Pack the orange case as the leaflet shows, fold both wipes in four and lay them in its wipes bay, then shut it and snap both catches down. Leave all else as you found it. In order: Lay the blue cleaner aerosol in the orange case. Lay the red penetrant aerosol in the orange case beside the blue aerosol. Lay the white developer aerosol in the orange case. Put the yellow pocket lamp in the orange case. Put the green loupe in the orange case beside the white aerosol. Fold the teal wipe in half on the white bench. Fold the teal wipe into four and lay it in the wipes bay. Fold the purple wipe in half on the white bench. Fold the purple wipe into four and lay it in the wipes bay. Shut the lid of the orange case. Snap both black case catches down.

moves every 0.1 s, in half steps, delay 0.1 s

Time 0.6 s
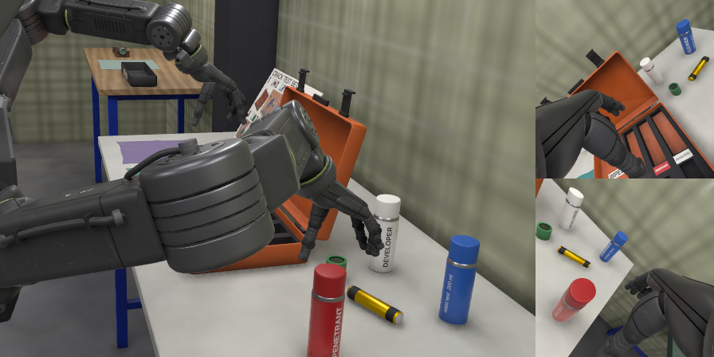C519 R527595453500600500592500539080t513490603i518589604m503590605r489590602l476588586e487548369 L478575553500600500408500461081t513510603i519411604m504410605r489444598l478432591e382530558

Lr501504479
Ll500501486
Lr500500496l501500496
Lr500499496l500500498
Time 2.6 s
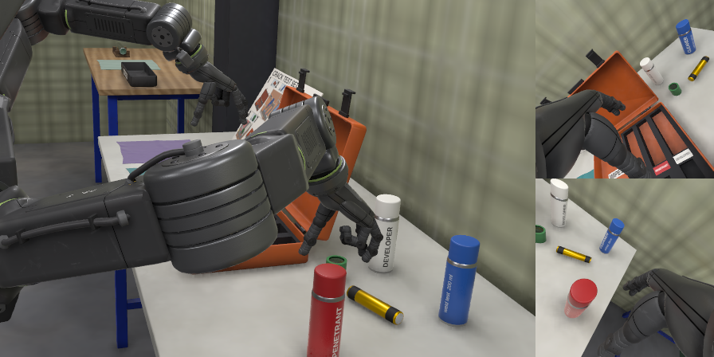C519 R527595452482598508596516523079t513494604i520586605m505586605r491533555l482532550e488548371 L478575553500600500408500461081t513511603i520411604m505410605r492467556l482468550e382530558

R500500483517534532500e498502494
R500500483516532530500
R499500481518532529500
R499502481519532531500
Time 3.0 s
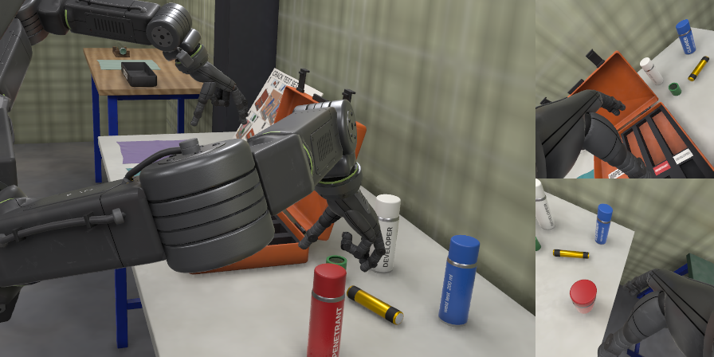C519 R527595451467591523594533506079t513493604i520586605m505586605r491533555l482532550e487548369 L478575553500600500408500461081t513511603i520411604m505410605r492467556l482468550e382530558

R499502478521534529500
R501502477521534529500
R500500476522532528500
R500500476522532528500
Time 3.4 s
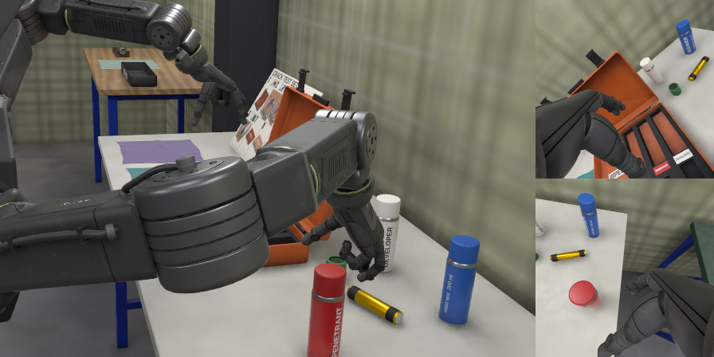C519 R527595448457581540587549493079t513493604i520586605m505586605r491533555l482532550e486551365 L478575553500600500408500461081t513511603i520411604m505410605r492467556l482468550e382530558

R500502473523532530500
R500502473522530531500
R500502473522530531500
R500502473522530531500 L497500500
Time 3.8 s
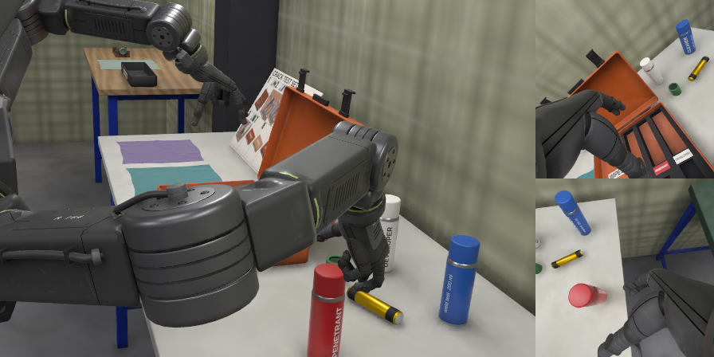C519 R527595444454567558575565486079t513493604i520586605m505586605r491533555l482532550e485555360 L478575553500600500408500461081t513511603i520411604m505410605r492467556l482468550e382530558

R500500473523530533500
R501500470525528532500
R501500470525526532500
R502502472523526533500
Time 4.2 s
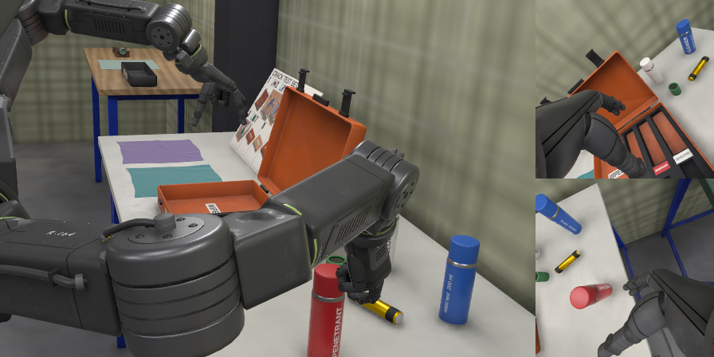C519 R527595440455547576556581484079t513493604i520586605m505586605r491533555l482532550e482561353 L478575553500600500408500461081t513511603i520411604m505410605r492467556l482468550e382530558

R502502472523526533500
R503500473522526536500
R502500472522524536500
R503500473522524536500
